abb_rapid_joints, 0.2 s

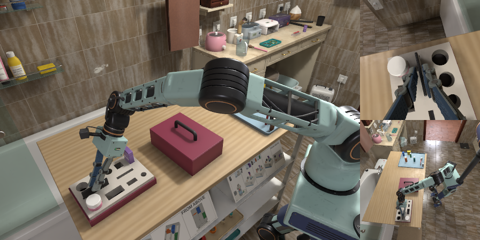R joints -42 60 -43 75 -101 -61 -99, 646 328 78, 14 51 -85, 96 -28 -1, 14. Torso joints 384. Base. Camera 126 610 706, 44 -67 -60, -85 -53 -3
MoveAbsJ [-41.9,60.4,-42.9,74.9,-100.8,-61.0,-98.7], vmax, fine, tool0;
g_MoveTo 14.0;
Set_torso [383.7];
Set_base [0.0,0.0,0.0];

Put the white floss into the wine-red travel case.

MoveAbsJ [-42.7,56.4,-44.5,77.0,-103.1,-62.7,-97.3], vmax, fine, tool0;
